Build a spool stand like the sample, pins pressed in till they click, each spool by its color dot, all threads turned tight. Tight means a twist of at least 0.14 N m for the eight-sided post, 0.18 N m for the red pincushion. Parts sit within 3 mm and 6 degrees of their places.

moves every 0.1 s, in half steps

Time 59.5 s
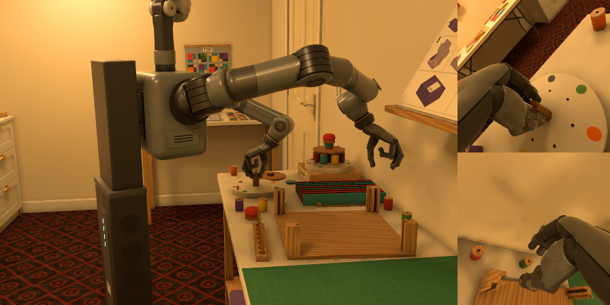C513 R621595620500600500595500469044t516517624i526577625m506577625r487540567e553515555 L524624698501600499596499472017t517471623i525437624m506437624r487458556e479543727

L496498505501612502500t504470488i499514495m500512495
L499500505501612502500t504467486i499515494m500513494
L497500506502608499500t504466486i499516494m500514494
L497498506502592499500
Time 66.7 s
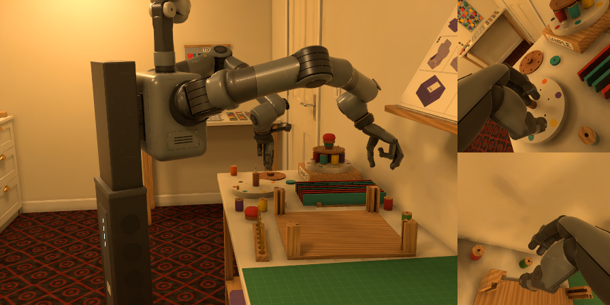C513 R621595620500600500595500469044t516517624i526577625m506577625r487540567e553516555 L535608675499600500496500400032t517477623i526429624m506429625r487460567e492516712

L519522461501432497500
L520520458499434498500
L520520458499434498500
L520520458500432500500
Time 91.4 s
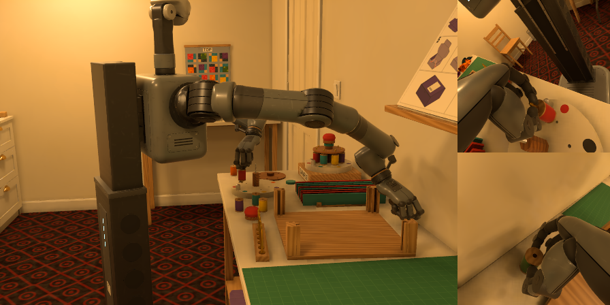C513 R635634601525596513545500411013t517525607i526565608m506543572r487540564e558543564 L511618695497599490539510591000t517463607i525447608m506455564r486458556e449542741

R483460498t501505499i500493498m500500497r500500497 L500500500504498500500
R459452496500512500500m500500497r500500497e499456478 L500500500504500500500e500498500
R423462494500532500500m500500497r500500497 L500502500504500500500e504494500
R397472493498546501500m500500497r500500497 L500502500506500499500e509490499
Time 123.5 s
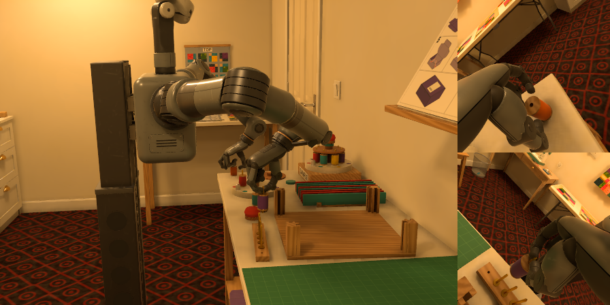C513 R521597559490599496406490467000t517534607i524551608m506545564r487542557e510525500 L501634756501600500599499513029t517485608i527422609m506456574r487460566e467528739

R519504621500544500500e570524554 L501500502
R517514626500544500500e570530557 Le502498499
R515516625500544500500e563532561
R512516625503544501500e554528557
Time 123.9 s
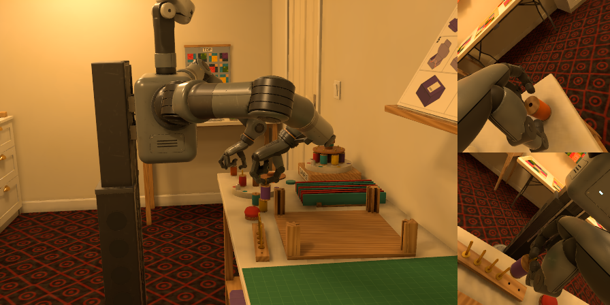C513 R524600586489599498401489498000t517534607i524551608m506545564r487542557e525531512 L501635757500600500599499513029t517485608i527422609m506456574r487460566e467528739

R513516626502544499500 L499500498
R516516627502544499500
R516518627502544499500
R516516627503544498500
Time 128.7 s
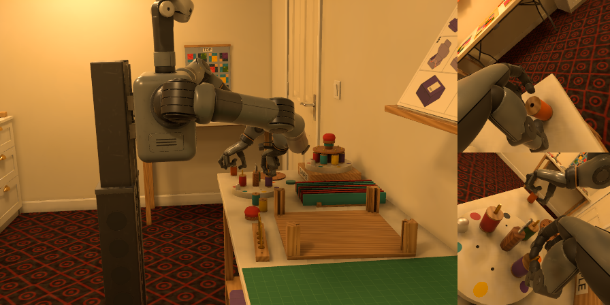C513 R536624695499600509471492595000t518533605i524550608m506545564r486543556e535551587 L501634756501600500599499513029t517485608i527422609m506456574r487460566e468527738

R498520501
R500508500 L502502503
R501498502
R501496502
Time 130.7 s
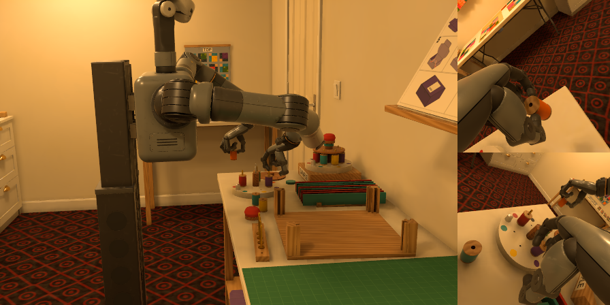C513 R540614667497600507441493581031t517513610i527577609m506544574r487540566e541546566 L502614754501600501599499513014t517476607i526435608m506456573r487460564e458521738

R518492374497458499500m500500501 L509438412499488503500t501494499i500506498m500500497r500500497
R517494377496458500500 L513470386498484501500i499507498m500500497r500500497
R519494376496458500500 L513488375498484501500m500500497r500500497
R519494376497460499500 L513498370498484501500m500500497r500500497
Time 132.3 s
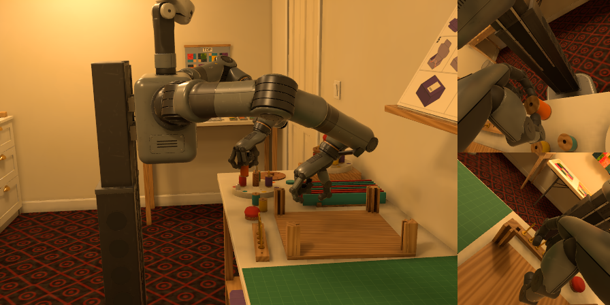C513 R556607562499600501403499474029t517515608i527577609m506544574r487540566e527530514 L513606648500600501583499555013t517475608i526435609m506456564r487458557e494524728

R515492383497462499500 L512500368497482499500e588512436
R511496403497468499500 L511500371497484499500
R509494432499476498500 L513498370497484499500
R506496462 L513500370497482499500
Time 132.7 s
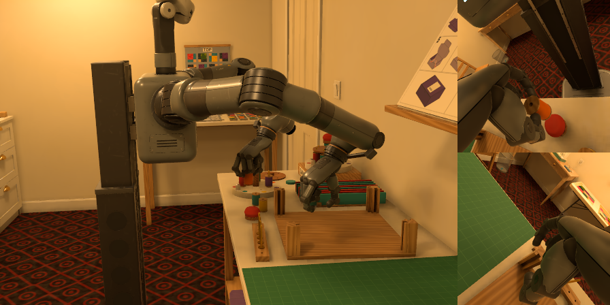C513 R558606544500600501411500455029t517515608i527577609m506544574r487540566e520526507 L515606621500600500576500565013t517475608i526435609m506456564r487458557e512527713

R503498489497496499500 L513500370497482499500
R502502499 L513498370497484499500
L514498372497484499500
R499500498 L513500370499484498500
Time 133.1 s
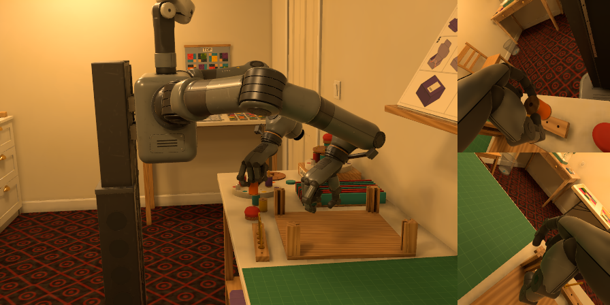C513 R559606544500600499411500454029t517515608i527577609m506544574r487540566e520526507 L519605594500600500568500573013t517475608i526435609m506456564r487458557e524529693

L510500369499484498500
L512498368497484499500
L513498370497482499500
L511500376498482497500
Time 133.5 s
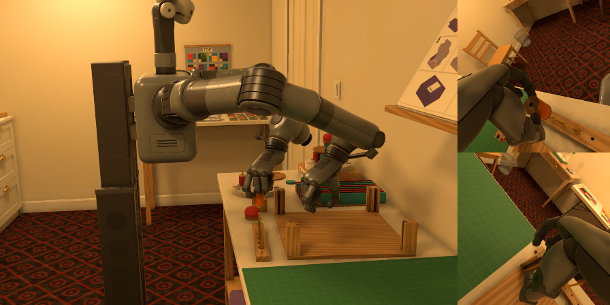C513 R559606543500600499411500454029t517515608i527577609m506544574r487540566e519526507 L521605567500600500559500581013t517475608i526435609m506456564r487458557e529530669

L509506388498484497500
L507522424
L504536463
L501528490
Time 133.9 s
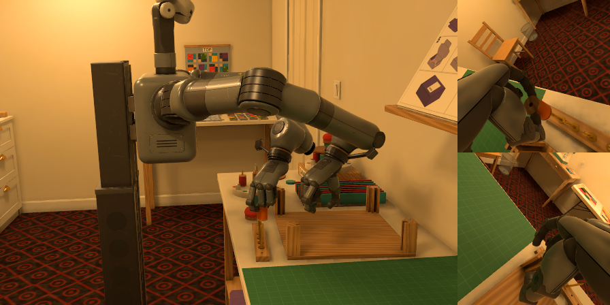C513 R558606543500600499411500454029t517515608i527577609m506544574r487540566e519526507 L522610553500600500555500584013t517475608i526435609m506456564r487458557e528534654

L500512500
hold
hold
L496510498
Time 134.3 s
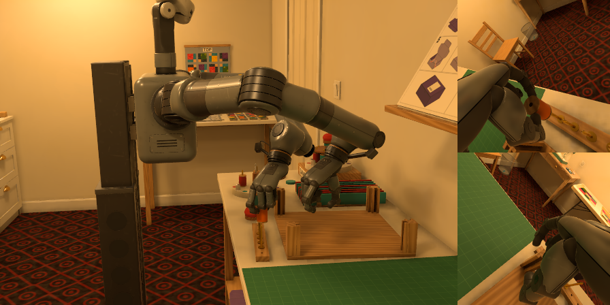C513 R558606543500600499411500454029t517515608i527577609m506544574r487540566e520526507 L522611553501600500554500584013t517475608i526435609m506456564r487458557e528535654

L495520499
L496532500
L498542501
L497554499
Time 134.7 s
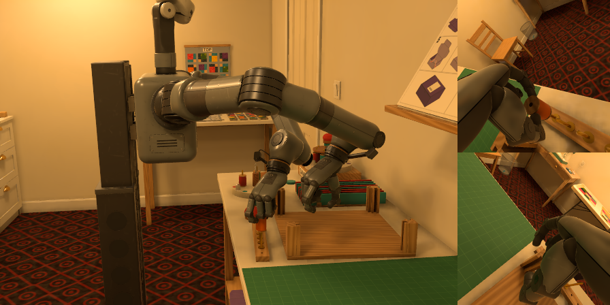C513 R558606543500600499411500454029t517515608i527577609m506544574r487540566e519526507 L522619553501600500554500584013t517475608i526435609m506456564r487458557e528539653

L499560498
L497554499
L498542501
L500520500
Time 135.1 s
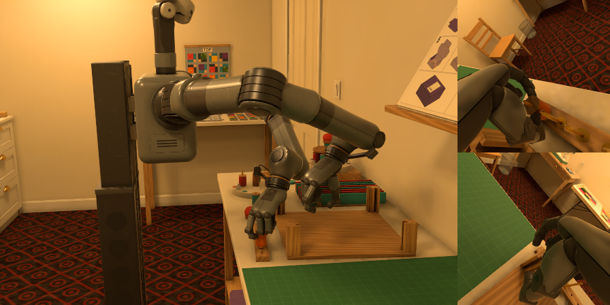C513 R559606543500600499411500454029t517515608i527577609m506544574r487540566e519526507 L521629553501600500554500584013t517475608i526435609m506456564r487458557e527546651

L500506500
hold
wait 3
L501500502
hold
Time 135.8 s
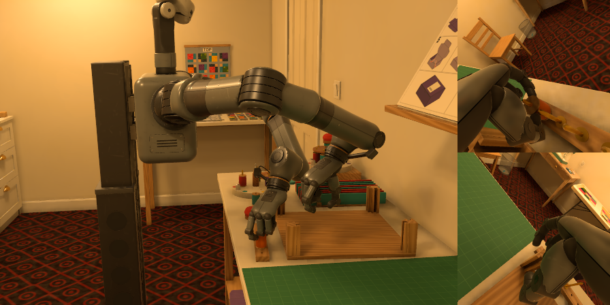C513 R558606543500600499411500454029t517515608i527577609m506544574r487540566e519526507 L522629553501600500554500584013t517475608i526435609m506456564r487458557e526547651

hold
hold
L500500500500498500500t501498499i500503499r500499500
Lt500501500i500501500r500499500
Li500499500r500501500
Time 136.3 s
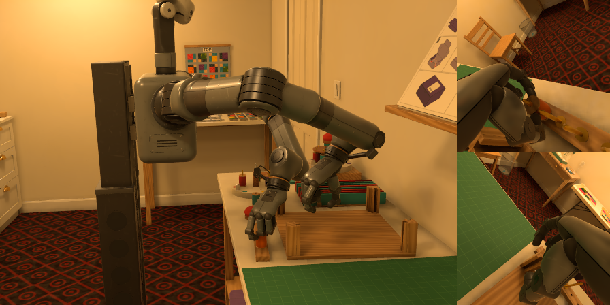C513 R558606543500600499411500454029t517515608i527577609m506544574r487540566e519526507 L522629553501600500554500584014t517476608i526434610m506456564r486457557e527547651

L498498501498498501500t500502500i500499500r500501500
L500490500495500503500t500502500i500498500
L500482500491502508500t500503500i500497500
L499478498489502509500t500503500
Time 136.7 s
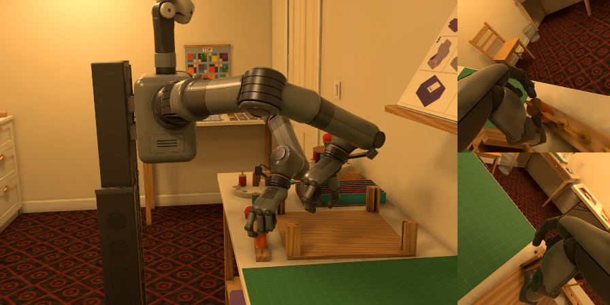C513 R558606543500600499411500454029t517515608i527577609m506544574r487540566e519526507 L521627553497600495554506584019t517479608i526431610m506456564r487458557e527548653

L502478499491500508500t500501500i500497500m500500504r500501503
L500486500494500506500t500499500m500500506r500501505
Li500499499m500501507r500500507
Lm500500506r500501506
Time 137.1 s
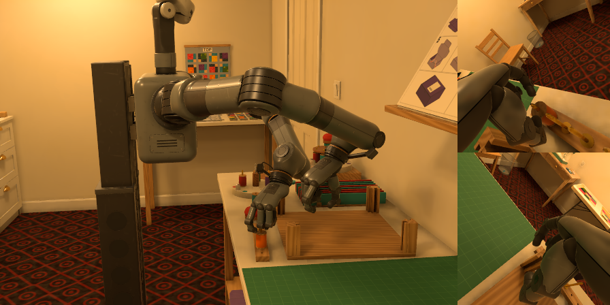C513 R558606543500600499411500454029t517515608i527577609m506544574r487540566e519526507 L521624553494599491554511584019t517478608i526429609m506457571r487459563e527550656

Lm500500504r500500504
Lt500497499i500503500m500499503r500500503
Lt500495499i499505500
Lm500500501
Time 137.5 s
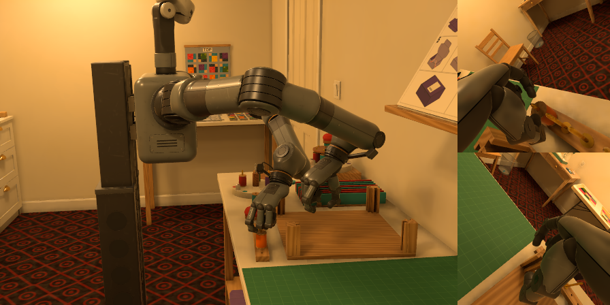C513 R558606543500600499411500454029t517515608i527577609m506544574r487540566e519526507 L521624553494599491554511584014t517475607i526433609m506456575r487460567e527550656

Lt500497500i499505500
Li499505500
Lt500499500i500505500
Lt500498500i500505500
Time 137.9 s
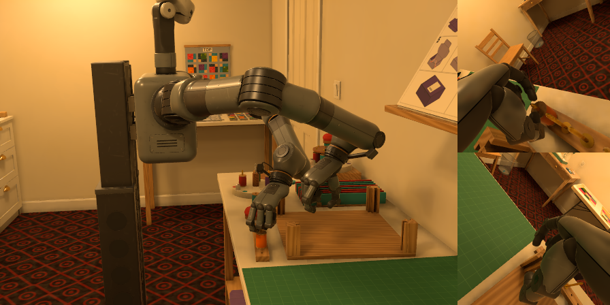C513 R558606543500600499411500454029t517515608i527577609m506544574r487540566e519526507 L521624553494599491554511584009t517472607i525439609m506456575r487460567e527550656

Lt500497500i500505500
Lt500496500i500505500
Lt500496500i500505500
Lt500497500i500505500
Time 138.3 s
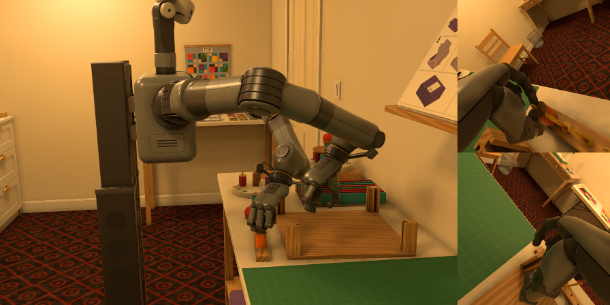C513 R558606543500600499411500454029t517515608i527577609m506544574r487540566e519526507 L521624553494599491554511584001t517468608i525445609m506456575r487460567e527550656

Lt500497500i500505500
Lt500496500i500504500
Lt500496500
Lt500499499i500502499
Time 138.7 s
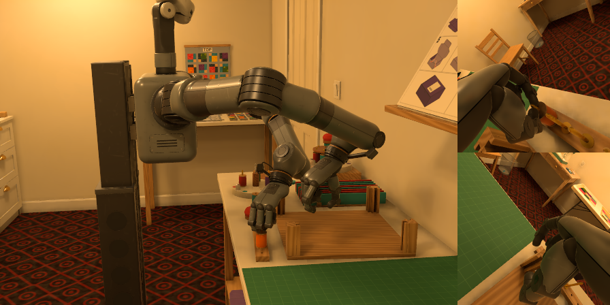C513 R558606543500600499411500454029t517515608i527577609m506544574r487540566e519526507 L521624553494599491554511584000t517466608i524448610m506456575r487460567e527550656

L500500500t501497498i500504497m500500498r500500498
Lt501495497i499506496m500500497r500500497
Lm500500497
Lt501494498i499506497m500500497r500500497
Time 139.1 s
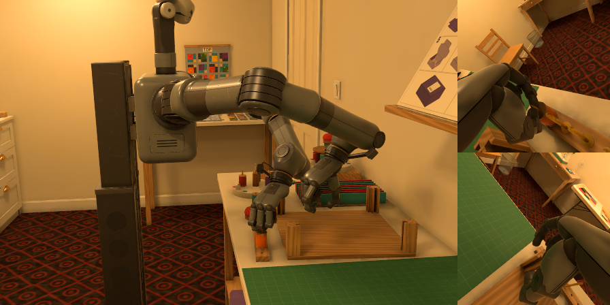C513 R559606543500600499411500454029t517515608i527577609m506544574r487540566e519526507 L522624553494599491554511584000t517466607i524449608m506456572r487459564e527550656

Lm500500497r500500497
Lm500500497r500500497
L500502500t502493497m500500497r500500497
L500504500
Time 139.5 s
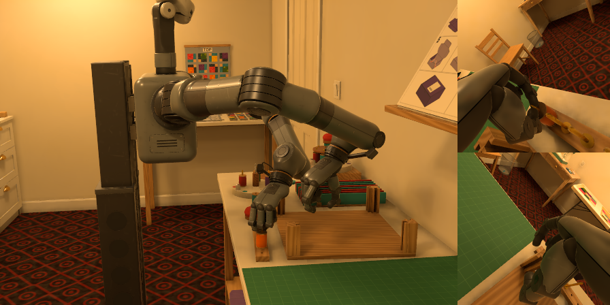C513 R558606543500600499411500454029t517515608i527577609m506544574r487540566e519526507 L522624553494599491554511584000t517466607i524449609m506456568r487459560e527550656

L500506500m500500497r500499497
hold
Lt502494498m500500497r500499498
L501504502
L501488502
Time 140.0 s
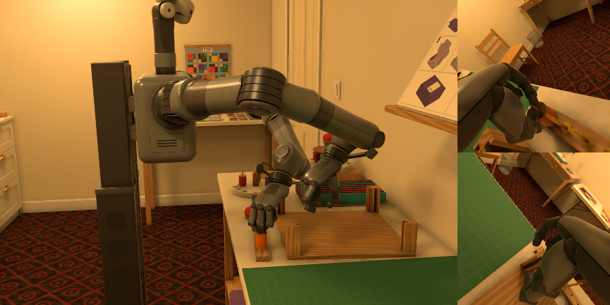C513 R558606543500600499411500454029t517515608i527577609m506544574r487540566e519526507 L521624553494599491554511584000t517465607i524449609m506456565r487458557e527550656

L500466500m500499499r500499499
L500436500
L499416505
L502406531500504500500
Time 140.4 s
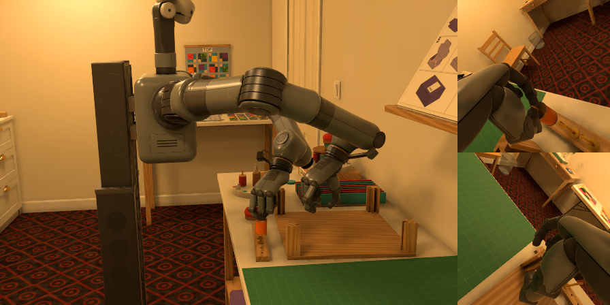C513 R559606543500600499411500454029t517515608i527577609m506544574r487540566e519526507 L522612553494599491554511584000t517465608i524449609m506455563r486457556e528542658

L505412564500508500500
L510444598500512500500
L512476620501518502500
L511494632501520502500
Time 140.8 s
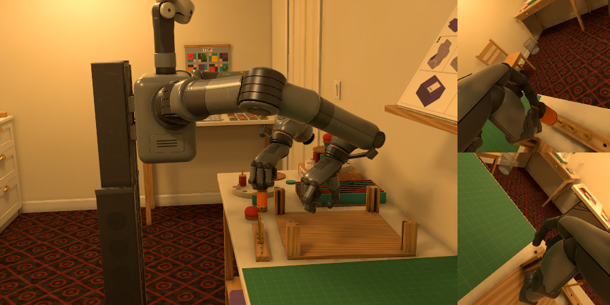C513 R558606543500600499411500454029t517515608i527577609m506544574r487540566e519526507 L523600572494599491561510579000t517465608i524449609m506455563r486457556e529533676

R500500507 L511498632501518502500
R490502531 L511500632501518502500
R478506559 L511498632501518502500
R470508591 L511498632501518502500
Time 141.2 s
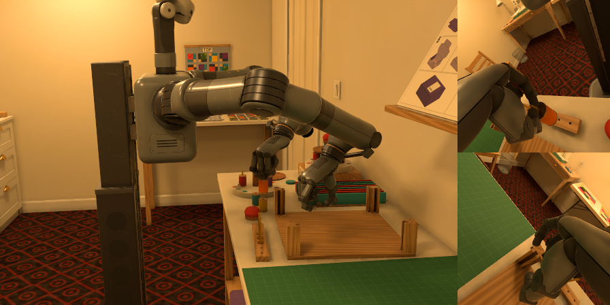C513 R556607550500600499411500454029t517515608i527577609m506544574r487540566e522527509 L526599599493599492570510570000t517465608i524449609m506455563r486457556e522533698

R466510612 L511498632501520502500
R460512622 L511500632501520502500
R460512622 L511500632501518502500
R458510623503500501500e546516572 L510498633501518502500
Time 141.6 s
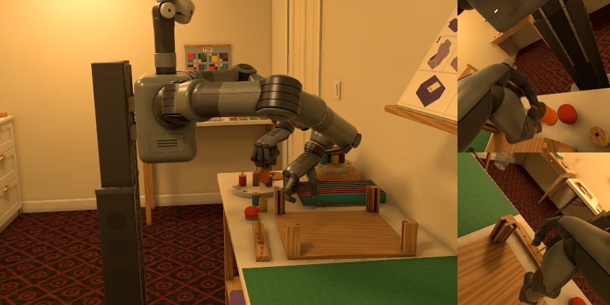C513 R548609575500600499411500454029t517515608i527577609m506544574r487540566e531532520 L528599627492599492579511560000t517465608i524449609m506455563r486457556e511531714

R460510622e543518574 L511498632503518501500
R460510622 L511498632503518501500
R460514622 L511500632501518502500
R463514623 L511500632501518502500
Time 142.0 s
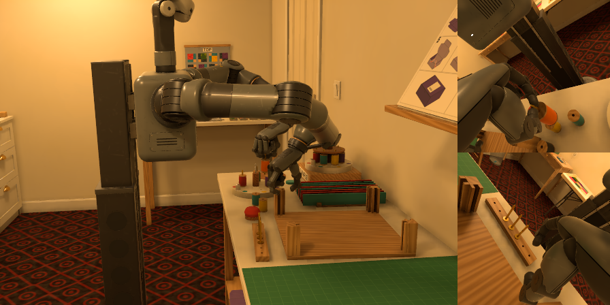C513 R539611601500600499411499454029t517515608i527577609m506544574r487540566e539537538 L530598655492599493586511550000t517465608i524449609m506455563r486457556e500528725

R463510623 L511500632501518502500
R460510622 L511500632501518502500
R459514621 L511500632503518501500
R465532611 L509508628503520501500
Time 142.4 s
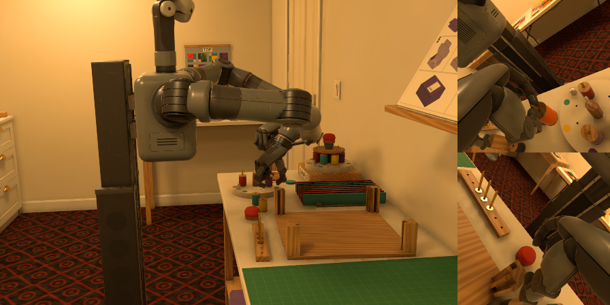C513 R530614627499600499411499454029t517515608i527577609m506544574r487540566e542543561 L533597683491599495592511538000t517465608i524449609m506455563r486457556e491526731

R470552596 L510524621503520501500
R481562559 L509562587501514502500e500512500
R493560525e489528534 L504592551
R503540501 L502588520
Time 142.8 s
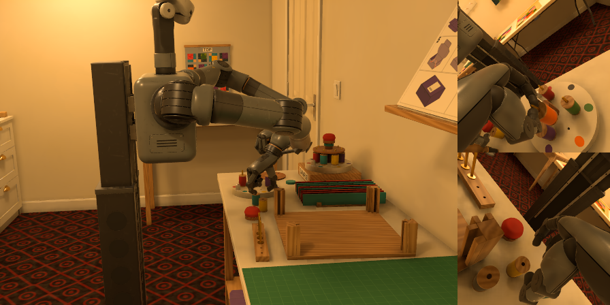C513 R525626642499600499411499454029t517515608i527577609m506544574r487540566e539551576 L534609702490599495595511529000t517465608i524449609m506455563r486457556e490530731

L500564504502500499500
L497534499
hold
hold
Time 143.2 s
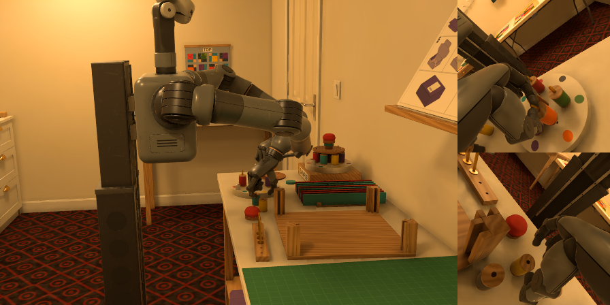C513 R526628641500600500411500454029t517515608i527577609m506544574r487540566e539551576 L534618703490599496595511529000t517465608i524449609m506455563r486457556e492533730

R500500500
L500500500
R500502500
R500514500 L498500501501500497500
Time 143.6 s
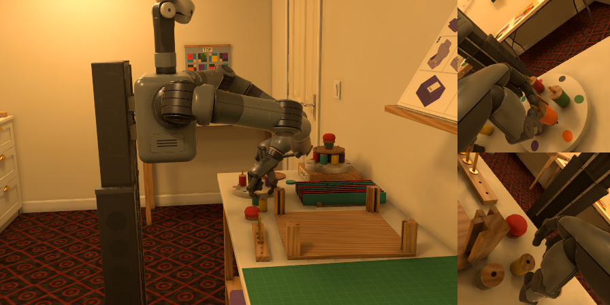C513 R526628641500600500411500454029t517515608i527577609m506544574r487540566e539551576 L534618703490599496595511529000t517465608i524449609m506455563r486457556e492533730

R500526500 L500502500502500496500
R498530501 L500502500501500495500
R500526500 L501504497501500495500
R500516500 L499504498501500495500
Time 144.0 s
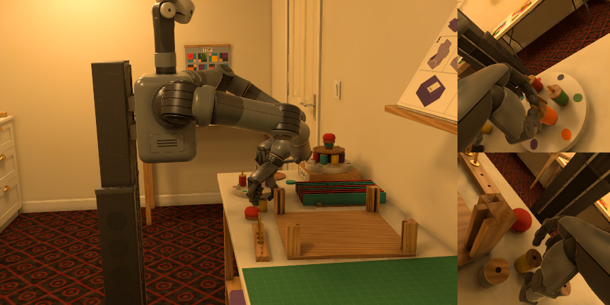C513 R526633642500600500411500454029t517515608i527577609m506544574r487540566e538554578 L534618703493600497595507529000t517465608i524449609m506455563r486457556e491532731

L499506498
L500510500
L500514500
L500518500502500499500
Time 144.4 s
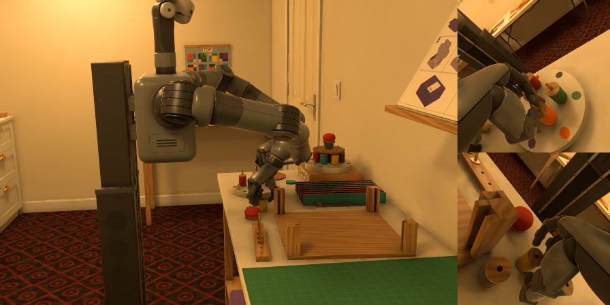C513 R526634642500600500411500454029t517515608i527577609m506544574r487540566e538555578 L534621703495600497595506529000t517465608i524449609m506455563r486457556e491533731

L500516500
L500510500
L498508501
hold
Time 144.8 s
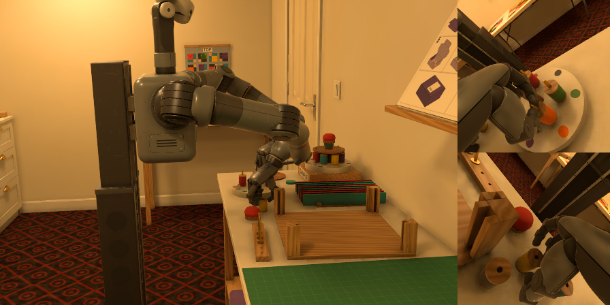C513 R526634642500600500411500454029t517515608i527577609m506544574r487540566e538555578 L534622702496600498595505530000t517465607i524449609m506455563r486457556e491534731

hold
Rt500503500i500497500
Rt500505500i500495500
hold
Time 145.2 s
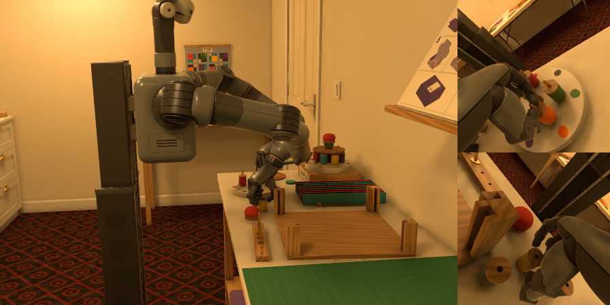C513 R526634642500600500411500454025t517517608i527575609m506544574r487540566e538555578 L534622703496600498595505530000t517465607i524449609m506455563r486457556e491534731

Rt500504500i500495500
Ri500495500
Rt500502500i500495500
Rt500502500i500495500
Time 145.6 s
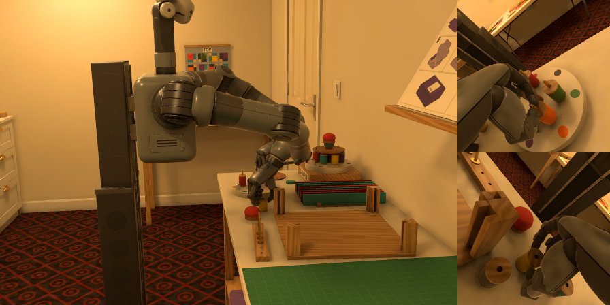C513 R526634642500600500411500454018t517522608i526568609m506544574r487540566e538555578 L534622703496600498595505530000t517465607i524449609m506455563r486457556e491534731

Rt500503500i500495500
Rt500503500i500495500
Rt500500499i500499499
Rt500502498i500498498m500500499r500500499
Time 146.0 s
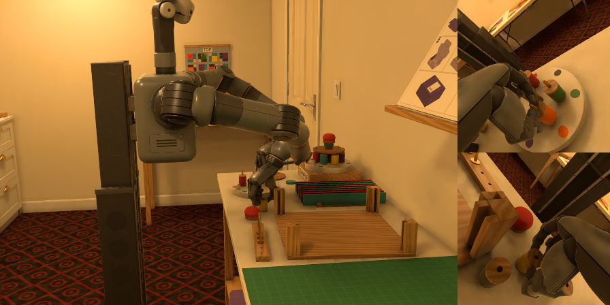C513 R526634642500600500411500454015t517523608i526565609m506544574r487540566e538555578 L534622703496600498595505530000t517465607i524449609m506455563r486457556e491534731

Rt501505498i500496497m500500497r500500497
R502494499i500495498
R502466499t501505499i500494498m500500497r500500497 L500510500
R499438491m500500497r500500497 L498516501
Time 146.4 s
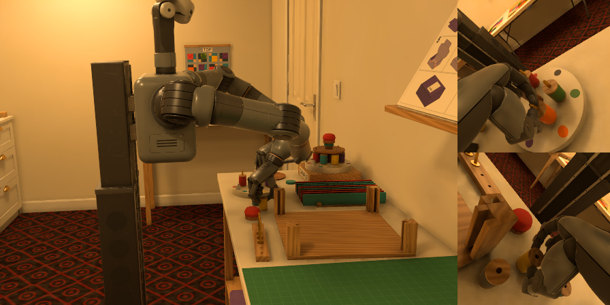C513 R526631641500600500411500454013t517525607i526565609m506544571r487540563e538553577 L534623702496600498595505530000t517465607i524449609m506455563r486457556e492534731

R497420463500498500500i499493498m500500497r500500497 L499518503
R494418430500496500500m500500497r500500497 L499520503
R493440400500492500500 L498524501
R492466382499492503500m500500497r500501497 L497526502
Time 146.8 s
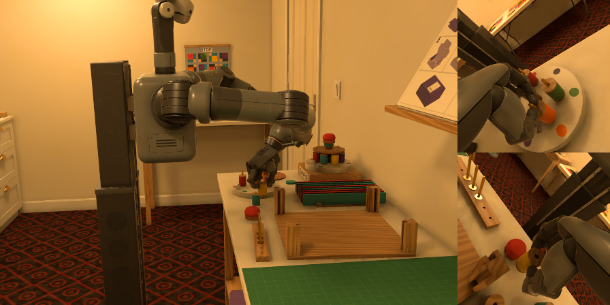C513 R524616628501600501412501452013t517525608i526565609m506544568r487540560e542543561 L534624702496600498595504530000t517466606i524449608m506455563r486457556e492535730

R492478373499492503500
R490478374499492503500m500500497 L499518503
R489478373497490502500r500501499
R489480373497490502500
